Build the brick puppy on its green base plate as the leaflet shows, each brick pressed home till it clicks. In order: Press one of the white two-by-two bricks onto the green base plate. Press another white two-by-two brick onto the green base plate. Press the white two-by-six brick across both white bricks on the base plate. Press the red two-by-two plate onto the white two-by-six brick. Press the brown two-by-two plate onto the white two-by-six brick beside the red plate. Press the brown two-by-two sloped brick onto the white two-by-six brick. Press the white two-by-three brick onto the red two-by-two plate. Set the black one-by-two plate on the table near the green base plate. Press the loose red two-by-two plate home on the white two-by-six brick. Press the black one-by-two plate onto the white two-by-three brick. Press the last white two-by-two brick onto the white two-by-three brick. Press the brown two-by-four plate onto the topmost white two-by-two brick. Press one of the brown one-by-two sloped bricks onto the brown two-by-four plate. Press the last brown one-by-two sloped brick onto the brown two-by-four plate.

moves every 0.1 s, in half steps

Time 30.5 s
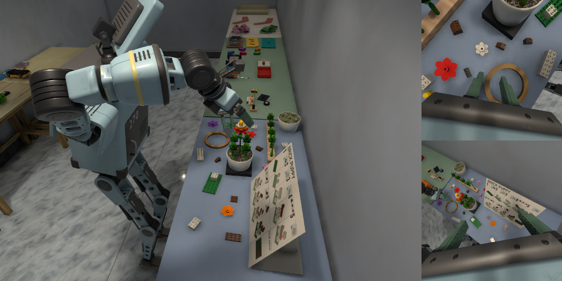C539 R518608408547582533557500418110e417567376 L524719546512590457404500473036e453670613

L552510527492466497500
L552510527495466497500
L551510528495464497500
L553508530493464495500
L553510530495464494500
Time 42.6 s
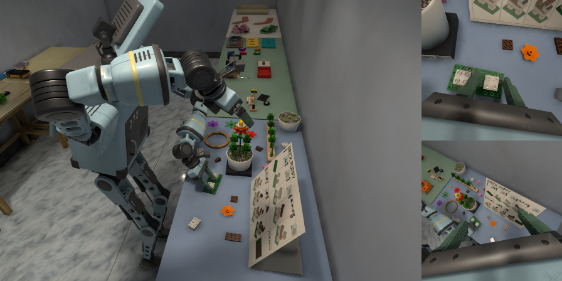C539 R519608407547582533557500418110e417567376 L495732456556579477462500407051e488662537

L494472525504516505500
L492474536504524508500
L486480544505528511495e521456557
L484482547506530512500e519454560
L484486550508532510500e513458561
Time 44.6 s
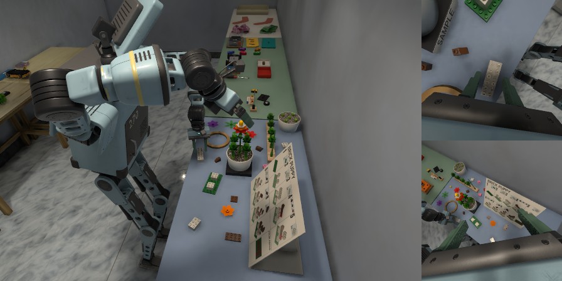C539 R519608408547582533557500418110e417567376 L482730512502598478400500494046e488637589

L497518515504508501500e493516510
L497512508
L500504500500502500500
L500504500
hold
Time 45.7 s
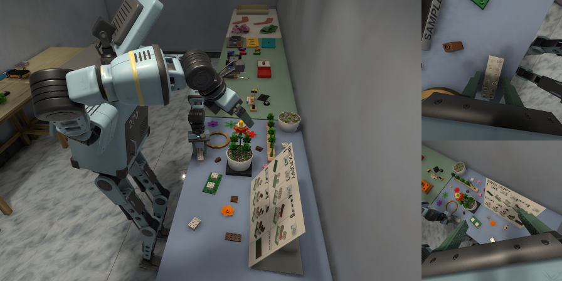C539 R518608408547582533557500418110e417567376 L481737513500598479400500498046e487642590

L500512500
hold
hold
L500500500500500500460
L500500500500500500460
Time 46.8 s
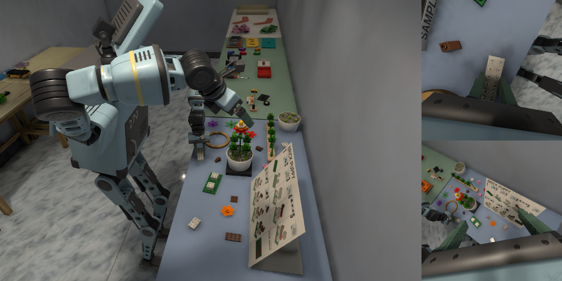C539 R519608408547582533557500418110e417567376 L481738513500598479400500498030e487643590

L504484483500504500500
L508484464500510500500
L514488446500516500500e525488447
L519490428500522500500e532488427
L521490415500524500500e530492416
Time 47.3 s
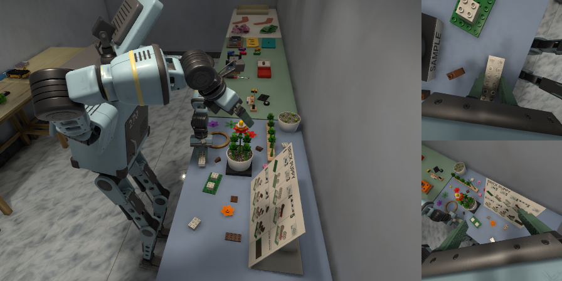C539 R519608408547582533557500418110e417567376 L484735499497598480401500512030e492640579

L521484407500526500500e525492412
L522472406498526499500e520486416
L525470410498522499500
L530472416500516500500
L530478426500512500500
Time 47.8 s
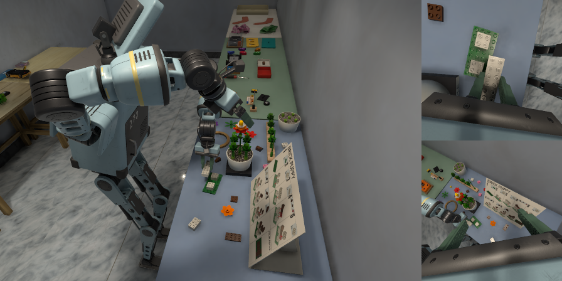C539 R518608408547582533557500418110e417567376 L491728475493598481405500532030e497638556

L527488441500508500500
L519498459498506499500
L512504476
L506508492
hold
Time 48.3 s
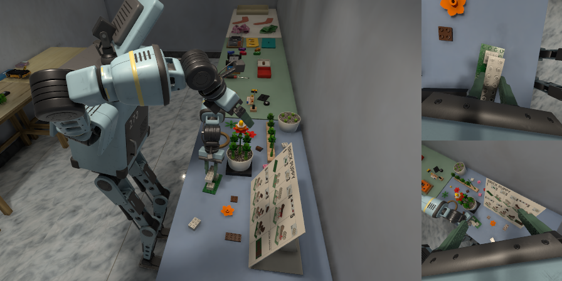C539 R519608408547582533557500418110e417567376 L494728467493598480407500536030e496639547

hold
L500502500
hold
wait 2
L501500498
L502500497
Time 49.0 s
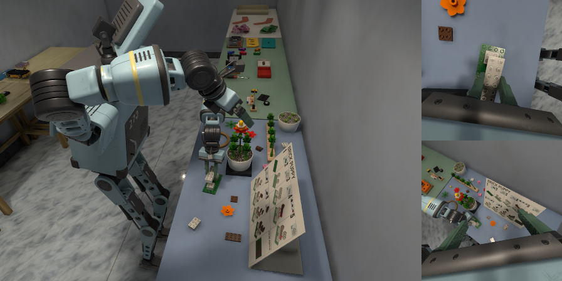C539 R518608408547582533557500418110e417567376 L494729466493598480407501536030e496640547

L502502494
L503502492
L503504492
L505504493
L503506492
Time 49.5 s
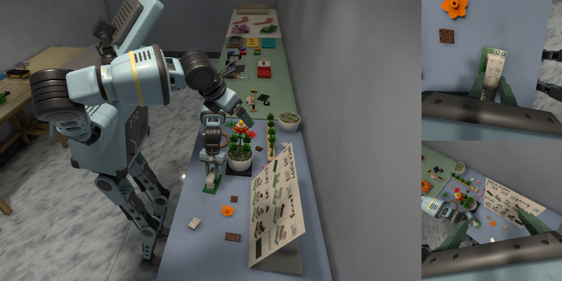C539 R519608408547582533557500418110e417567376 L495729465493598480407500536030e496641545

L503506492500502500500
L502508494
L502510497
L503512500
L500512500
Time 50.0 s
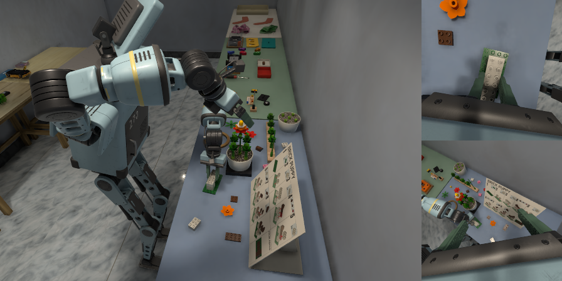C539 R518608408547582533557500418110e417567376 L496732463493598480407500536030e495643543

L499510502
L499514502
L499520502
L499524502
L499524502
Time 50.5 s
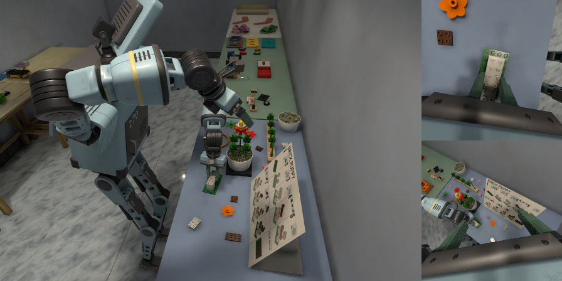C539 R518608408547582533557500418110e417567376 L496733463493598480407501536030e495644543

L498528503
L498534503
L498538503
R504502498 L503502500500500500500
L500502500
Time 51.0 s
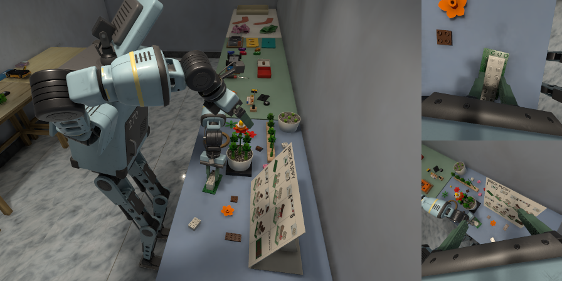C539 R519609408547582533557500418110e417567376 L496733463493598479407501536030e495644544

hold
L499500502503500500500
hold
hold
L502502501500500500521
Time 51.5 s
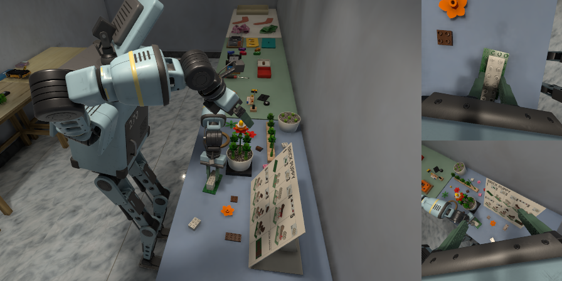C539 R518608408547582533557500418110e417567376 L496733463493598480407501536030e495644543

L499502502502500501500
hold
hold
hold
L500500500
L499496502
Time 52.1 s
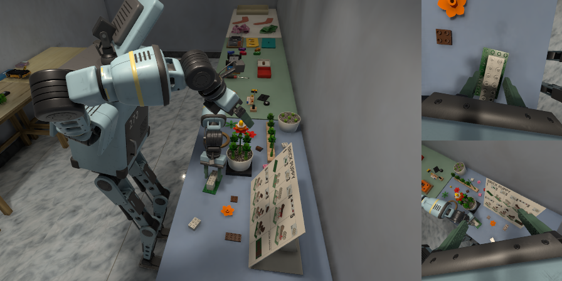C539 R518608408547582533557500418110e417567376 L496733463492598481407500536051e495644543

L499486502500498500500
L499474504500496500500
L495454511500492500500
L493434517501486498500
L492418526503480500500
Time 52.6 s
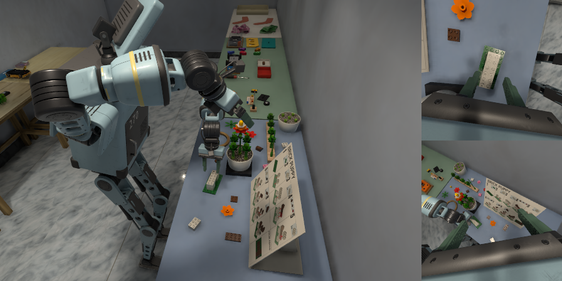C539 R519608408547582533557500418110e417567376 L495720466495598481404501528051e497636547

L490412535504476501500
L491414545504472501500e501434547
L492424556504470501500e497438557
L498440572503468502500e493450569
L503458586503468502500
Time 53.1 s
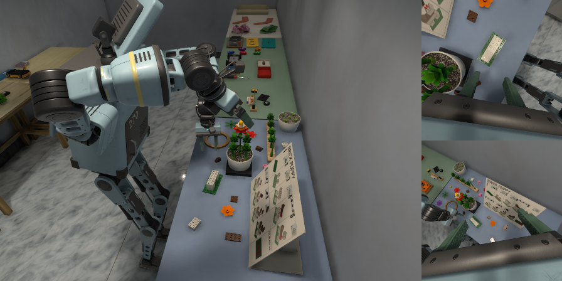C539 R519609407547582533557500418110e417567376 L494700483500599484400500500051e497620562

L508470596506466502500
L511476603506466502500
L511482606506466502500
L511482606506466502500e461482590
L510482607505466503500e453484587
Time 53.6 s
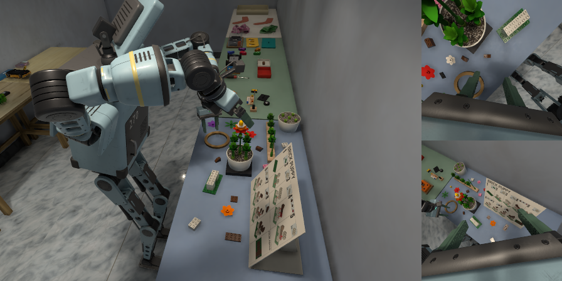C539 R518608408547582533557500418110e417567376 L497694511503599489405500468051e489614588

L510482607505466503500e447490585
L510484607506466502500
L511482606505466503500
L511482606505466503500
L510482607505466503500
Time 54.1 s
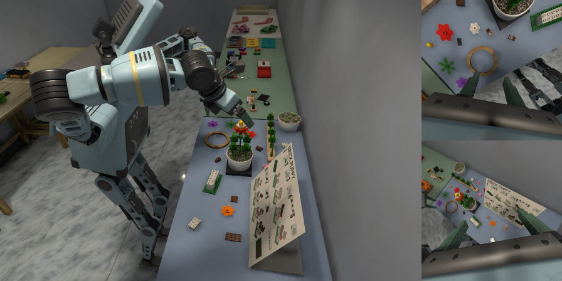C539 R519608408547582533557500418110e417567376 L501688541504600494421499439051e472614612

L510482605505466503500e431506559
L511480603505464503500e432506552
L510478600504464505500
L509480599505464506500
L508480596505464506500
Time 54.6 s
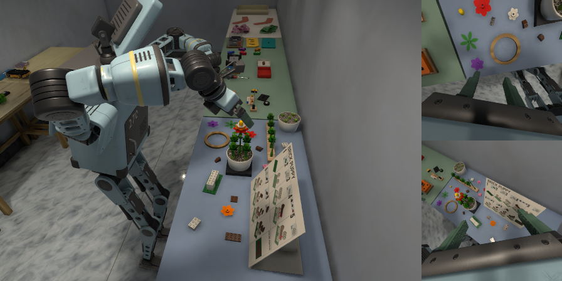C539 R518608408547582533557500418110e417566376 L504683569500600499446499416051e454618626

L510478593504464505500
L509476592504464505500
R500500500 L508476593503464507500
L509478592501466506500
L509480587501468506500
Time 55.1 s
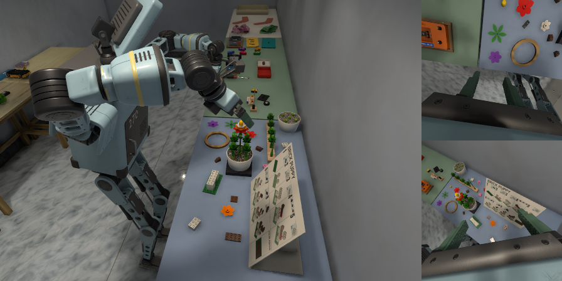C539 R519608408547582533557500418110e417566376 L507676594495600500478499403051e442622632

L507482573502472504500
L504486557502476504500
L503490537503484502500
L503494520502492501500
L501498508
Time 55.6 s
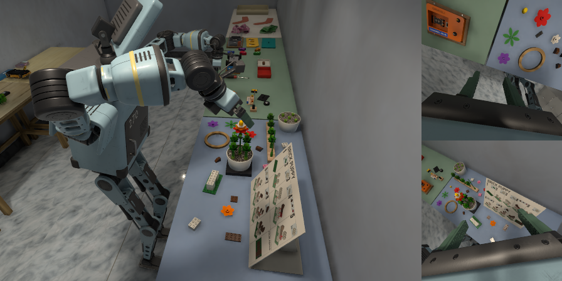C539 R519608408547582533557500418110e417566376 L509673605493600500494499400051e440623633

hold
hold
hold
B500500497
B501499490
B502498480
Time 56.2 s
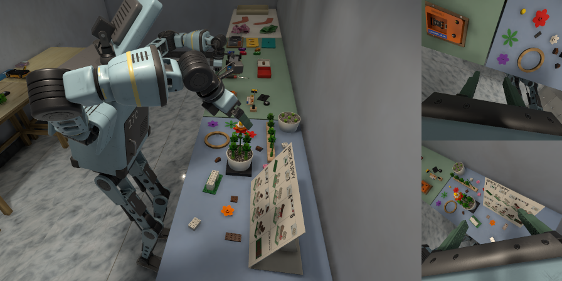C539 R517608405548582532555500417110e416566375 L511673603493600500491499400051e441623632

B503496469
B504495459
B504495451
B505494444
B506493437
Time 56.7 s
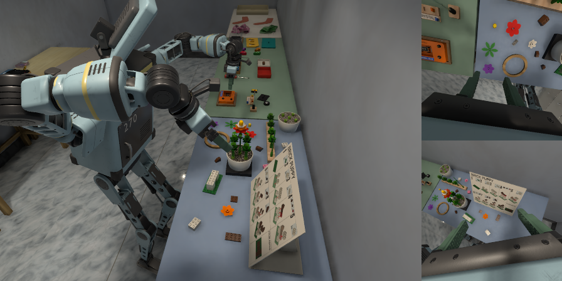C539 R503608385552582524542500409110e398567371 L528673581493600501476499403051e465623620

B506492431
B506492427
B506491424
B507491422
L500500500 B507491421
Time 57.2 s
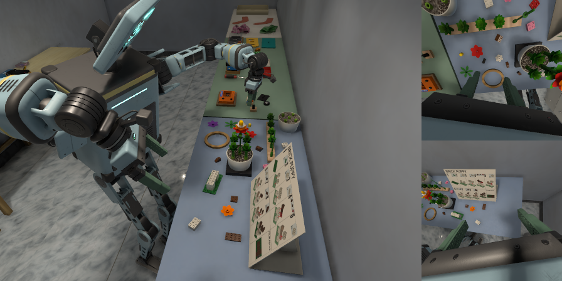C539 R467608351557582507512500401110e366567371 L552673530494600503447499415051e501623591

B506491422
B506492425
B506492429
B506493434
B505493440
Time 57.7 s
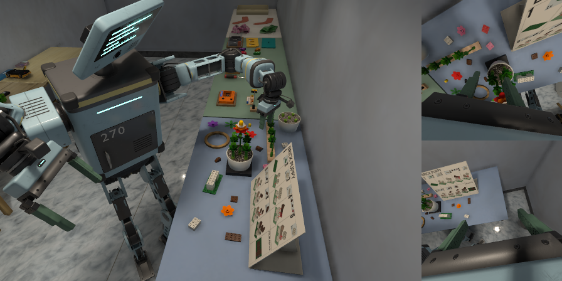C539 R429608333557582491484500401110e336567379 L559673482495600505426500433051e526623553

B505494446
B504495455
B503496464
B502497474
B502498484
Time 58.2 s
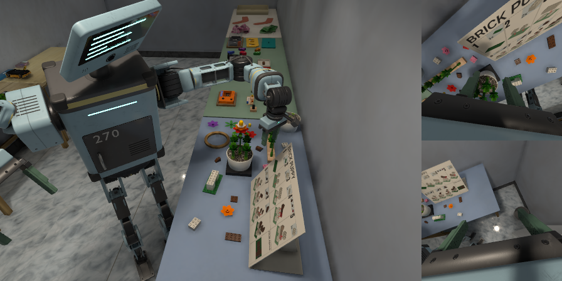C539 R407608327555582483470500405110e320567388 L557673456496600506417500444051e536623528

B501500493
hold
hold
hold
hold
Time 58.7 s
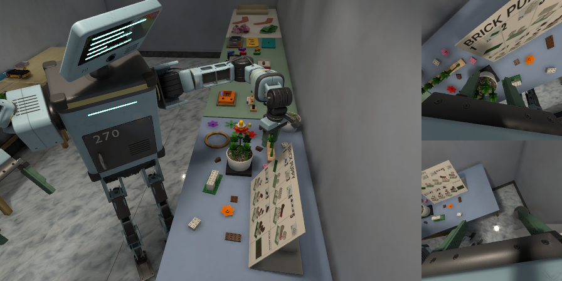C539 R406608327555582482469500405110e319566389 L557673455496600506417499445051e537623527

hold
hold
hold
L502500504
L507502507
L516506519
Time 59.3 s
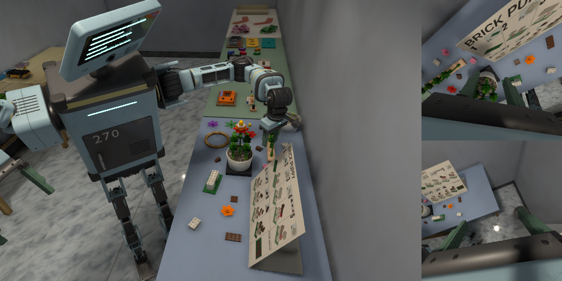C539 R406608327555582483469500405110e319566389 L558673456496600506417500445051e536623527

L527512534
L541518549
L553524560500500500495
L557534562
L558544560501502498500
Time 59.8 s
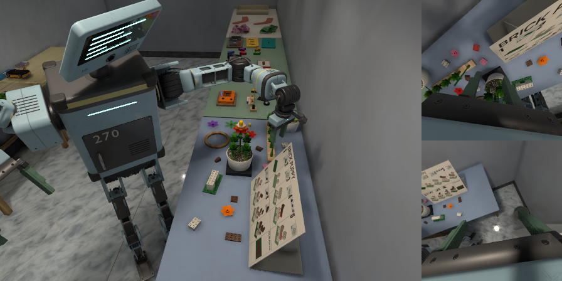C539 R406608327555582482469500405110e319566389 L570679469495600505417499445046e534627534

L555554554
L551562546
L543568536
L533570526
L521572515
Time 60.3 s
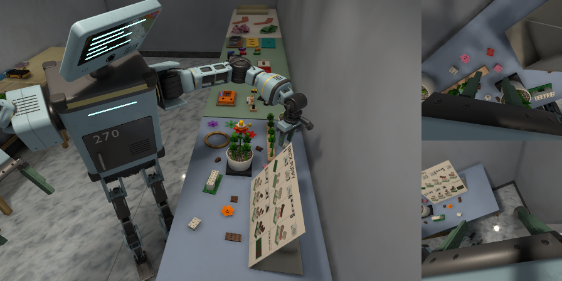C539 R406608327555582482469500405110e319566389 L583697480495600506416499445046e534628533

L515572506500500497500
L510572500
L506572499
L506568499
L505564496501502498500
